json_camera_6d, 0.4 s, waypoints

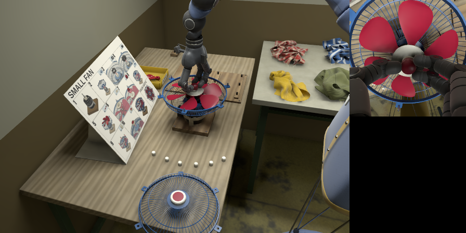R 75 -112 1126, 4 78 62, 65 -49 57, 18, tips 0 -21 158, 15 19 159, -15 19 159. Base. Camera 782, -4 -78 -62
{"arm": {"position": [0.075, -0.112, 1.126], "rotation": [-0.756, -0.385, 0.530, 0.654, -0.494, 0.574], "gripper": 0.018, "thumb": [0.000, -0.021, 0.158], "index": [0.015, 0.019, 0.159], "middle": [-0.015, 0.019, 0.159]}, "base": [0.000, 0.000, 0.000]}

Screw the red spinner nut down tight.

{"arm": {"position": [0.075, -0.112, 1.126], "rotation": [-0.082, -0.615, 0.784, 0.996, -0.081, 0.041], "gripper": 0.003, "thumb": [0.000, -0.011, 0.153], "index": [0.015, 0.011, 0.156], "middle": [-0.015, 0.010, 0.155]}, "base": [0.000, 0.000, 0.000]}
